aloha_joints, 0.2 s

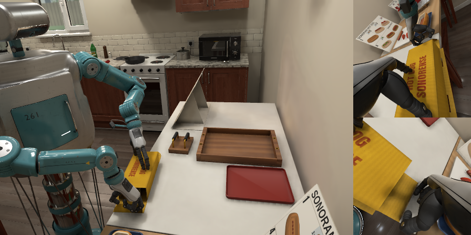R joints 62 -6 -86 56 52 -67 36, 448 74 19, -33 -20 -92, 80 46 -38, 29, tips 16 17 107, 16 78 108, 6 43 74. L joints -12 57 -19 136 24 -59 33, 321 254 76, 0 1 -100, -95 32 0, 96, tips 16 12 123, 21 -105 125, 6 -114 124. Torso joints 417. Base. Camera 1086 -250 670, -66 63 -41, 71 70 -7
[-0.209, 1.000, -0.329, 2.374, 0.412, -1.036, 0.581, 1.00, 0.016, 0.012, 0.123, 0.021, -0.105, 0.125, 0.006, -0.114, 0.124, 1.090, -0.102, -1.509, 0.982, 0.902, -1.169, 0.636, 0.30, 0.016, 0.017, 0.107, 0.016, 0.078, 0.108, 0.006, 0.043, 0.074, 0.417, 0.000, 0.000, 0.000]

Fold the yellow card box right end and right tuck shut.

[-0.162, 0.989, -0.363, 2.338, 0.459, -1.072, 0.557, 1.00, 0.016, 0.012, 0.123, 0.021, -0.106, 0.124, 0.006, -0.116, 0.124, 1.113, -0.098, -1.522, 0.995, 0.899, -1.203, 0.792, 0.30, 0.016, 0.016, 0.106, 0.016, 0.079, 0.108, 0.007, 0.043, 0.074, 0.417, 0.000, 0.000, 0.000]
